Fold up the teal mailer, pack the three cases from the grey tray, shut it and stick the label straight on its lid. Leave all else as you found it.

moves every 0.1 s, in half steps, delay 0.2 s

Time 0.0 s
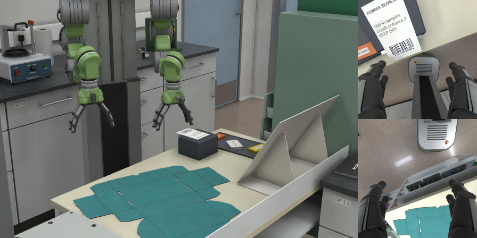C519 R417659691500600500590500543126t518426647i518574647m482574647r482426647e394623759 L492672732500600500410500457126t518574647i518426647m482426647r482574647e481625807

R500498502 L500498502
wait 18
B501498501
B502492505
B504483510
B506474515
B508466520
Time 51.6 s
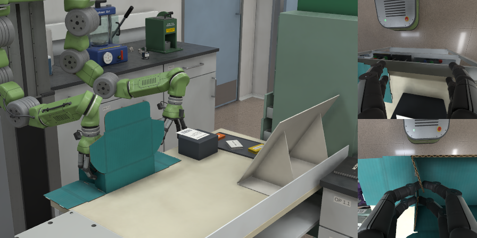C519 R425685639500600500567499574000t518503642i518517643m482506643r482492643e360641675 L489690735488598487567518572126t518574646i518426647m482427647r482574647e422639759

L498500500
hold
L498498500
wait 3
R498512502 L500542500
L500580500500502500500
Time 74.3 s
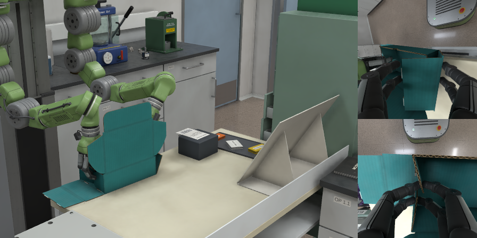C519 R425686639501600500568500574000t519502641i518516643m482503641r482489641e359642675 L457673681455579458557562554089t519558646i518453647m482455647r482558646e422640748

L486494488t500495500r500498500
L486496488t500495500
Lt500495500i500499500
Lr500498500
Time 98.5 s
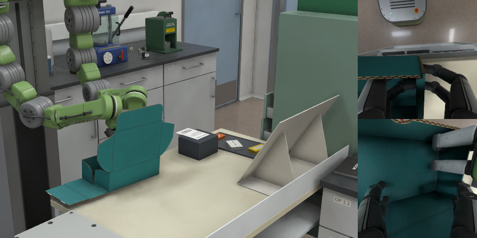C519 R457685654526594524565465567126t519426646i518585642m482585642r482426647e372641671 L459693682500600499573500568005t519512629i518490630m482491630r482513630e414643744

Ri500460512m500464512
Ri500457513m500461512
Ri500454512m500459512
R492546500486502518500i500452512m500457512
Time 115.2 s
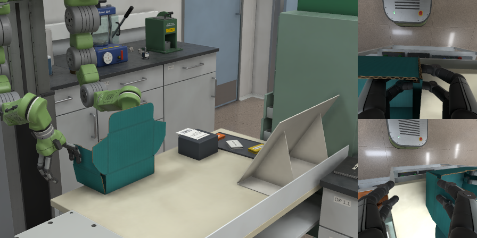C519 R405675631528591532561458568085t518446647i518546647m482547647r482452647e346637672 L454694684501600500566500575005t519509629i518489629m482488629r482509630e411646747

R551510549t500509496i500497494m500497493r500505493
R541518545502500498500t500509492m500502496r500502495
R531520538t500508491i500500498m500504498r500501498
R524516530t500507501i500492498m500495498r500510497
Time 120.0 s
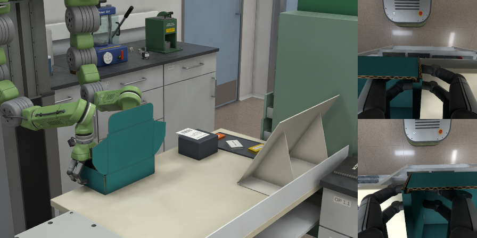C519 R419693643501600501567499575021t518480629i518517630m482517629r482480629e352643679 L454694684500600499567500574004t519509629i518489629m482489629r482510630e411646747

Rt500506496i500485491m500485491r500512494
Ri500486492m500486492
Rt500505497 Lt500489493i500519487
Rr500510495
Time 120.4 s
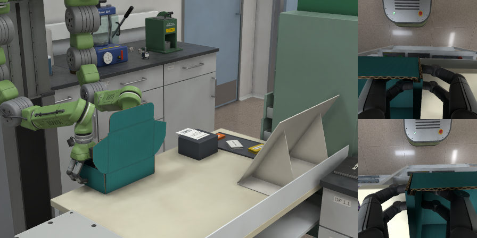C519 R418693642500600501567499575012t518484627i518512627m482512627r482484627e352643679 L454694684500600500567500574004t519509629i518489629m482489629r482510630e411646747

Rt500504499i500492495m500492495r500510495
Rt500510498i500486494m500486494r500516494
R500496502
Rt500510497r500516493
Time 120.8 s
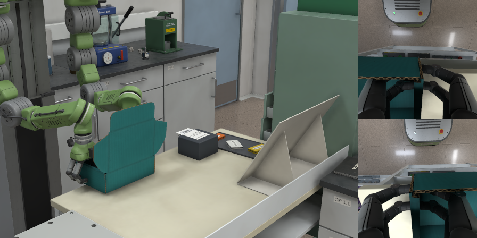C519 R418693642500600500567500575006t518486626i518508626m482508626r482486626e352643679 L454694684500600500567500574004t519510629i518489629m482489629r482510630e411646747

R500494502t500510494i500485490m500485490r500517490
R500494502
hold
hold
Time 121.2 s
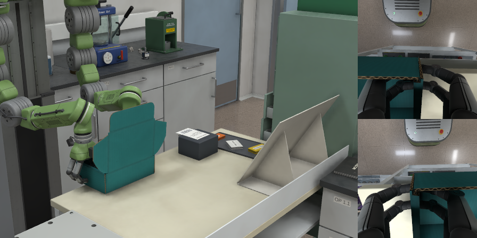C519 R418692642500600501567500575005t518487628i518508628m482508628r482487628e352642679 L454694684500600500567500574004t519510629i518489629m482489629r482510630e411646747

Lt500491494i500517490m500516490r500481488
Rt500507496i500489493m500489493r500512493 L498506504t500496498i500508496m500507496r500491496
Rt500504497i500492495m500492495r500509495 L498504504t500501500i500501500m500501500r500499500
Rt500503498i500494497m500494497r500507496 L498496504i500499500m500499500r500501500
Rt500502499i500496498m500496498r500505497 L498476502t500502500i500498500m500498500r500502500
R500498502t500501500i500498499m500497499r500504498 L498450500t500502500i500498500m500498500r500502500
Rm500498499r500503498 L492420494t500505500i500496500m500496500r500505500
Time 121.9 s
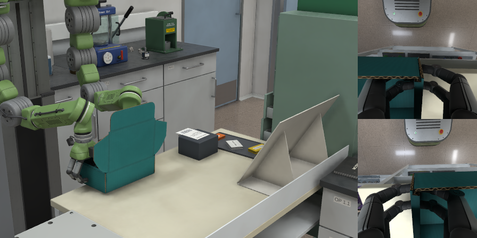C519 R418692642500600501567500575005t518487628i518508628m482508628r482487628e352642679 L454694685500600500567500574007t519511629i518488630m482488630r482511631e411645747

Rt500501499i500499499m500499499r500503498 L490404484500498500500t500511501i500490500m500490500r500513499
R498502502t500501499i500499500r500503498 L501414458496498502500t500515501i500485501m500485501r500520499
R498504500m500499499 L513438434494500506500t500517503i500481505m500481505r500521502
Ri500499500r500503498 L511460418490500510500t500518508i500484510m500484510r500518510
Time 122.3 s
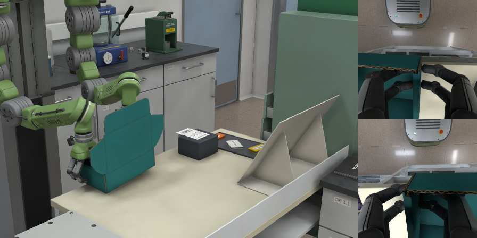C519 R418692642500600501566500575006t518486629i518508628m482508629r482486629e352642679 L453677682500600499566501575021t519519630i518482630m482482630r482519631e414638742

Rt500499500r500503498 L497476410486500510500t499524515i500481515m500481515r500516515
Ri500498499 L473492408484500510500t499522513i500480512m500480512r500512512
L451502409482500512500t499516507i500481507m500481507r500516507
Rt500501500r500509497 L441508407478500512500t499508503i500481502m500481502r500514503
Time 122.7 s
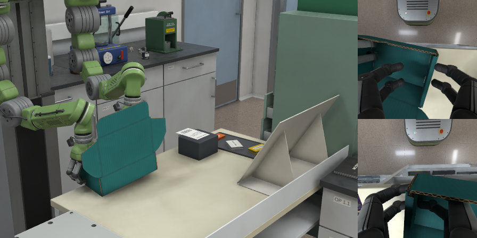C519 R418693641500600500567500574009t518485629i518510629m482508628r482480631e352642679 L455669664494599492566510574078t519553642i518459642m482459642r482546642e420634729

L437514409478500514500t500501503i500482501m500482501r500508503
L451532439484500512500t500494506i500481500m500481500r500500505
Rt500503499i500497499m500498500r500508498 L486546480t501502502r500502503
Rt500503499 L498544502r500501501
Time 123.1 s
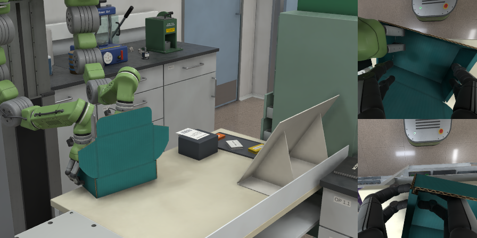C519 R418693642500600501568500574008t518485630i518509629m482508628r482483630e352642679 L444671645486597481565523572121t517572646i518435647m482435647r482573645e420636722

Rm500497499 L502534508496500500500t501498501i500499500r500497501
Ri500497499m500497499 L504532510t500498500
Rr500504499 L506532512
L508536514
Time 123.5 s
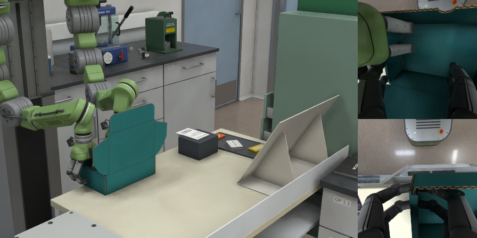C519 R418693642500600500567500575006t518486630i518508629m482508629r482485630e352642679 L444680644485597479565526572126t518575647i518425646m482425646r482574647e419640724

Rr500504498 L506542512i500507503m500505502
L504544510i500512505m500508503
L502542510i500517508m500511505
Rt500503499 L500536508i500521510m500516507
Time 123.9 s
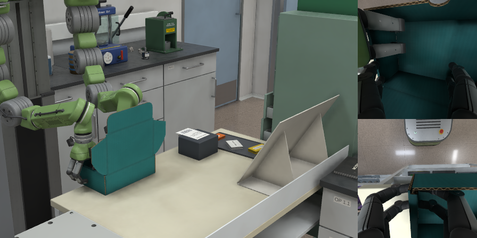C519 R418693642500600500566500575006t518485630i518508629m482507629r482485630e352642679 L445684645483595475564530570126t518574647i518413640m482416642r482574647e420641727

Li500524511m500520509
Lt500501500i500528512m500523510
Li500531512m500526510
R500498502 Li500533512m500528510
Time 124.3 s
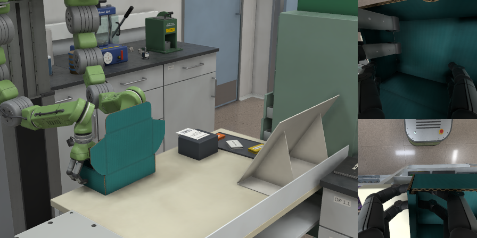C519 R418693642500600500566500575006t518486630i518508630m482507629r482485630e352642679 L446685646481594473564533569126t518573647i518412640m482413641r482574647e420642728

Li500513506m500512505
hold
Lm500510505
hold
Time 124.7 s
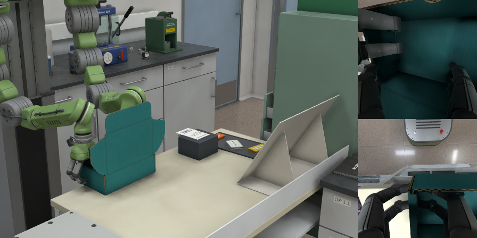C519 R418693642500600500566500575006t518486630i518508630m482507629r482485630e352642679 L446685646481594473564533569126t518574647i518413641m482415641r482574647e420642728

hold
hold
hold
Li500518508m500516507
Lt501502499i500521510m500519509
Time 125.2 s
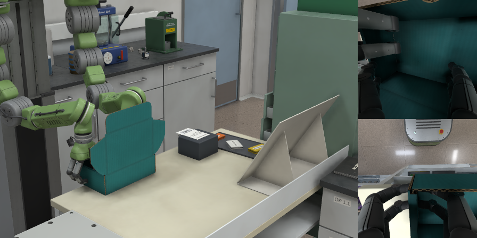C519 R418693642500600500566500575006t518486630i518508630m482507629r482485630e352642679 L446685646481594473564533569126t518573647i518412639m482413640r482574647e420642728

Rt500503498i500495497m500495497r500506497 L494522502t500499499i500521509m500520508r500498500
Rt500508496i500489493m500489493r500512493 L486496488514502490500t500492500i500524508m500522507r500492500
Rt500512493i500483488m500484488r500519489 L478462476514504490500t500488500i500526507m500525506r500489499
Rm500484488r500519489 L482432480r500490499
L492412498510502492500t500494499i500515501m500514500r500490499
L507420540516502490500t500497500i500512500m500512500r500489500
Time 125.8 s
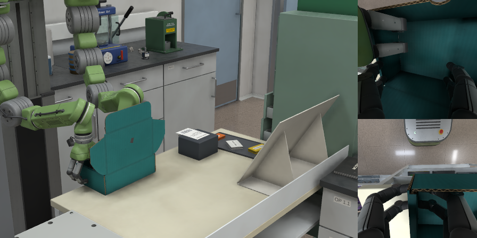C519 R418693642500600501567499575005t518487630i518507629m482507629r482486629e352642679 L444680643482596477566529569115t518564647i518433646m482434646r482564647e420638723

R500498504 L519444578524502486500t500497500i500512500m500512500r500488500
R514498508 L529472586518514488500t500497500i500512500m500513500r500488500
R530498510 L537492576508530492500t500494500i500512500m500513500r500488500
R548500511500498500500 L541502571504538496500t500492500i500512500m500512500r500488500
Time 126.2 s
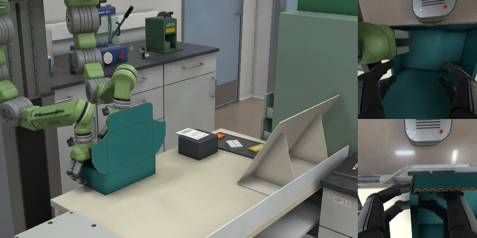C519 R419693642500600501567499575004t518487630i518507629m482507629r482486629e353642679 L446665653490599488570516570096t518559647i518447647m482448646r482551647e420633725

R560500515 L541504569502540496500t500490500i500512500m500511500r500489500
R568498517498498500500 L539504569502540496500t500489500i500505500m500505500r500495500
R566498517 L537502570502538496500t500489500i500505500m500505500r500495500
R562498517500498498500 L537502572502538496500t500490500i500503500
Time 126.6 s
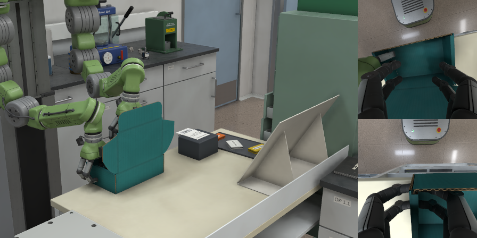C519 R430693645500600501566500575004t518487630i518507629m482507629r482486629e362640677 L455665668491599492587512548072t518550647i518461647m482462646r482538647e420630734

R554498515 L537502570502538494500t500491500m500502500r500498500
R540498511500498498500 L537502568502538494500t500492499i500514498m500514498r500486498
R528498508 L533502564502536496500t500499500i500501500m500501500r500499500
R514498504 L519502540502524498500t500499500m500498500r500501500
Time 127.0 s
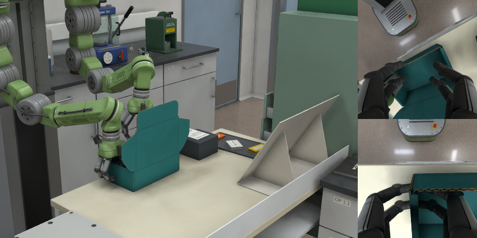C519 R443693648500600500565500576004t518487630i518507629m482507629r482486629e372638675 L463666683492600495597508522057t518537647i518464647m482465646r482535647e419628742

Rm500483487r500517490 Lr500506501
L498500502
hold
L498498500r500501500
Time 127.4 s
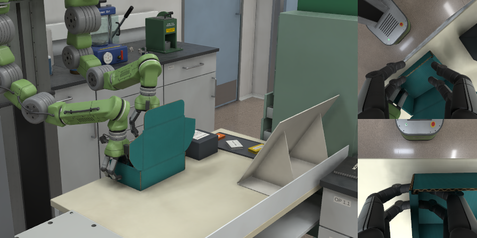C519 R446693649500600500565500576004t518487630i518507629m482507629r482486629e373637675 L467666690493600497599507508053t518535647i518466646m482466646r482534647e419627744

hold
R496498500 Le492464508
R494500500 Le492466508
Le492466508
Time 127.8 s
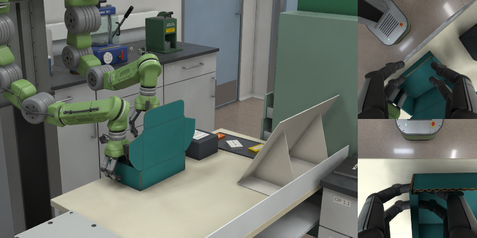C519 R446693649500600500565500576004t518487630i518507629m482507629r482486629e373637675 L467666690493600497599507508054t518535647i518465647m482465646r482535647e419627744

Le492466508
R498498500 Le492466508
Le492466508
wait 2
Rt500506497i500491495m500490494r500509496 L512500528498516498500
Rt500500501i500499500m500499500r500501500e502502500 L529502556498532496500e492482526
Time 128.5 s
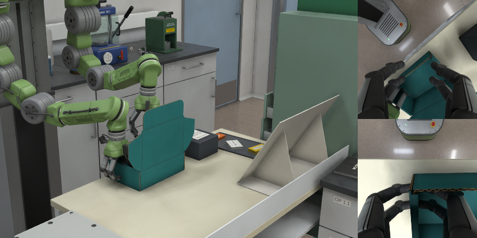C519 R445693649500600500565500576004t518487630i518507629m482507629r482486629e373637675 L467666690493600497599507508054t518535647i518465647m482465646r482535647e419627744

R498496502t500499500i500501500m500501500r500499500e502504500 L535502568500538496500e492476528
R498492502t500498500i500502500m500502500r500498500 L535502570500538494500
R498486500t500498499i500502499m500502499r500498499 L537502570502538494500
R498476500t500497499i500502499m500503499r500497499 L537502568502538496500
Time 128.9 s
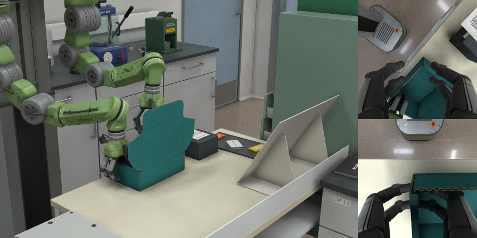C519 R445692649500600500565500576007t518486630i518509630m482508630r482485630e373638675 L473667701495600498599505486054t518535647i518465647m482465646r482535647e417624750

R498450500t500492500i500512500m500512500r500492500 L537502568502538496500
R498424500t500487502i500517501m500517501r500487501e506486498 L535502568502538494500e502504516
R498412500t500484503i500521502m500521503r500482506e510490496 L535502568500538494500e504508514
R492416500500498502500t500485508i500521509m500521510r500481513e514492494 L533500564500536496500e506504512
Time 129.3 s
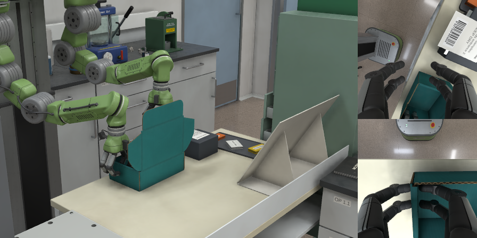C519 R445684649501600500565500576019t518480630i518515630m482515629r482480629e374636675 L481668716497600499591502458054t518535647i518465647m482465646r482535647e417623754

R458436493500486502500t500485514i500516514m500516515r500482515 L521498540502522496500
R420462483500472502500t500483513i500518514m500518514r500482511
R398476479500466502500t500482508i500518508m500518508r500483505 L496498500
R400480481502466502500t500489503r500489502
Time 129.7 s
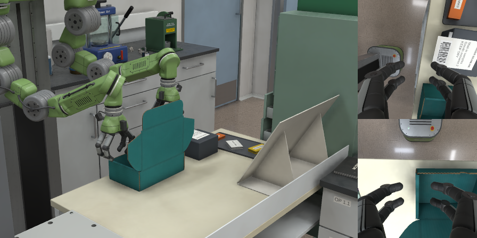C519 R440669648501600500559500581063t518460642i518539641m482539641r482457643e369634675 L488668727500600499580500440054t518535647i518465647m482465646r482535647e418623756

R436488489502478502500i500508501r500496501 L496498500500500500500
R476496496
Rt500499499r500501500
hold
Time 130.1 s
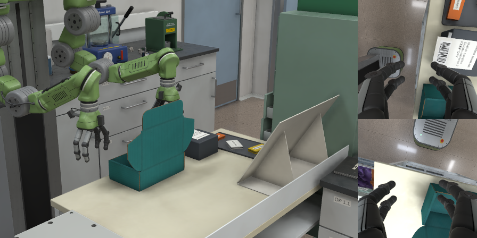C519 R423666644501600501542499591092t518446647i518554646m482554646r482444647e359631676 L487668727500600500580500440054t518535647i518465647m482465646r482535647e418623756

Rt500499500
hold
L494496500
R494500500 L494496502
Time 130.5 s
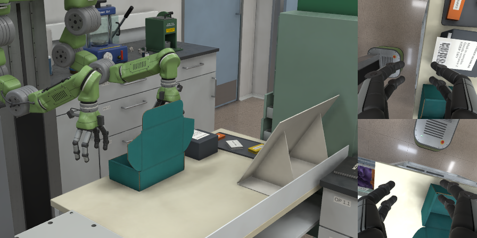C519 R424666644500600501542500591094t518445646i518555647m482554646r482445647e359631676 L487668727500600500580500440054t518535647i518465647m482465646r482535647e418623756

R496500500
hold
hold
B501503499
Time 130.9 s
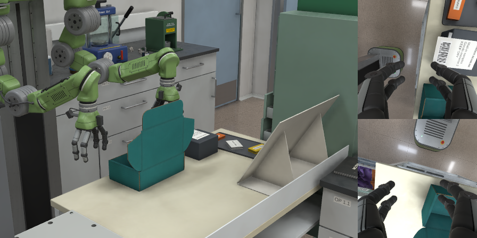C519 R423666644500600501542500591094t518445647i518555647m482554646r482445647e359631676 L487668727500600500580500440054t518535647i518465647m482465646r482535647e417623756

L498498500 B502510498
B505522495
B508533493
B510543490
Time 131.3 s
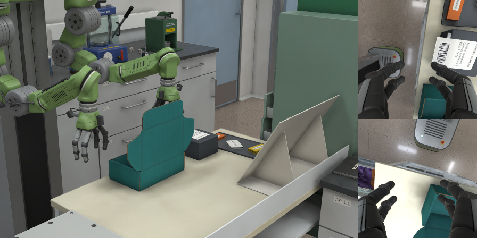C519 R424666645500600501543499590094t518445647i518555647m482554646r482445647e362631679 L488667727500600500580500440054t518535647i518465647m482465646r482535647e421623758

B511550489
B513555488
B514557488
B514557487
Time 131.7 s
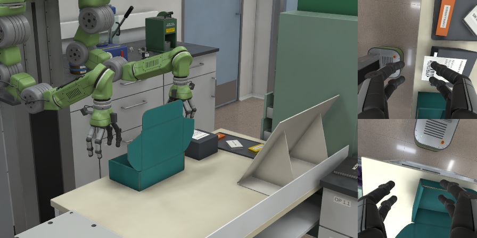C519 R439666655500600501545500589094t518445647i518555647m482554646r482445647e378631691 L505668735500600500578500438054t518535647i518465647m482465646r482535647e439623768

B513555487
B512549489
B510543491
B508534492
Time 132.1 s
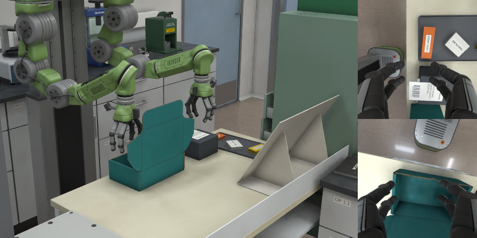C519 R456666666500600500549500587094t518445647i518555647m482554646r482445647e396631704 L525668744500600500576500435054t518535647i518465647m482465646r482535647e460623779

B505523494
B503512497
hold
hold
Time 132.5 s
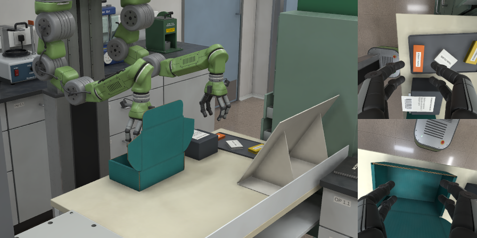C519 R466666672499600500551500586094t518445647i518555647m482554646r482445647e404631710 L537668748500600499574500433054t518535647i518465647m482465646r482535647e470623783

hold
hold
hold
L500544498
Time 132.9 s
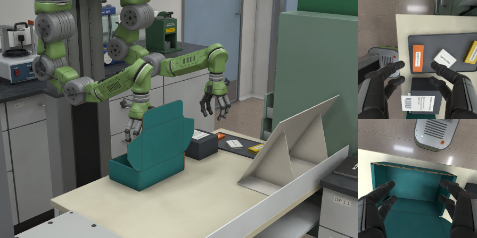C519 R465666671500600501551499586094t518445647i518555647m482554646r482445647e404631710 L536667747500600500574500433054t518535647i518465647m482465646r482535647e470623783

L494586492500502500500
L492594492
L494578496
L496558498
